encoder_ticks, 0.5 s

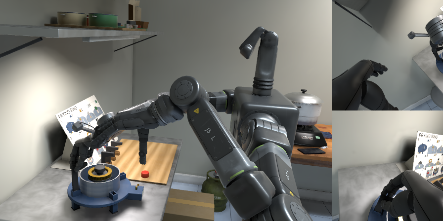R joints 87 -15 -93 48 46 -83 117, 610 131 1028, 26 23 -94, 73 -68 3, 5, tips 15 36 124, 24 56 126, 6 57 125, -10 42 56, -22 42 51. L joints 12 81 28 133 75 -83 39, 372 363 1222, 30 0 -95, -95 0 -30, 96, tips 15 12 123, 21 -106 124, 4 -106 125, -13 -107 122, -28 -104 102. Torso joints 359. Base. Camera 182 963 1510, 13 -95 -28, -99 -16 5
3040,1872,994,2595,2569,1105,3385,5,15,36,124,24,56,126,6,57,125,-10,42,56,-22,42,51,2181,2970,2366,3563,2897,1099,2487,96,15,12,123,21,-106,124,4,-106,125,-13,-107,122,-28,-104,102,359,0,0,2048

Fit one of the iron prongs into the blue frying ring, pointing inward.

3025,1875,988,2597,2558,1113,3392,0,17,53,119,22,47,123,6,50,122,-11,43,56,-22,42,51,2181,2970,2366,3563,2897,1099,2487,96,15,12,123,21,-106,124,4,-106,125,-13,-107,122,-28,-104,102,359,0,0,2048
